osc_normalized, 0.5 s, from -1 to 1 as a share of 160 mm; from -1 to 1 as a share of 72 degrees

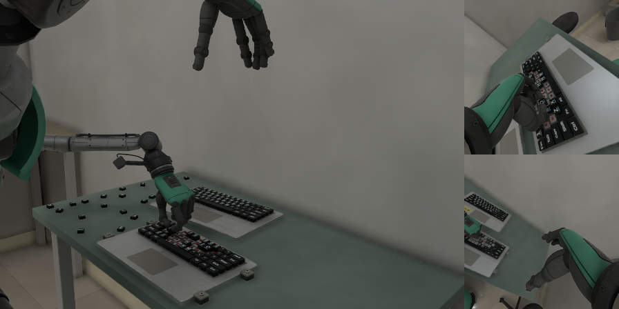R 419 -265 453, 0 0 -100, 100 0 0, 96, tips 15 -12 123, 21 106 124, 4 106 125, -13 107 122, -28 104 102. L 507 12 31, 0 -1 -100, 0 100 -1, 4, tips 18 -32 107, 19 -58 109, 6 -44 69, -10 -41 62, -22 -40 56. Base. Camera -89 -810 500, 67 69 -26, 72 -69 2

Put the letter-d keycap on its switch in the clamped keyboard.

[0.000, 0.000, 0.000, 0.000, 0.000, 0.000, -1.00, 0.000, 0.000, 0.000, 0.000, 0.000, 0.000, 0.000, 0.000, 0.000, 0.000, 0.000, 0.000, 0.000, 0.000, 0.000, 0.013, -0.018, -0.022, 0.002, 0.003, 0.000, 0.98, 0.000, 0.000, 0.000, 0.000, 0.000, 0.000, 0.000, 0.000, 0.000, 0.000, 0.000, 0.000, 0.000, 0.000, 0.000, 0.000, 0.000, 0.000]
